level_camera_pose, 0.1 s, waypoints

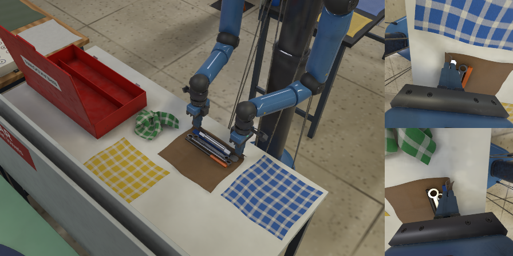R 54 1247 1225, 0 100 0, 67 0 74, 2. L 223 1247 1073, 0 100 0, -67 0 -74, 2. Base. Camera 1305, 2 72 69, 100 -3 0
R514812556500600500567500574002 L556812518500600500433500426002 B500500500

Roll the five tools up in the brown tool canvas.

R511810554501600499567500574000 L553810516500600500433500426003
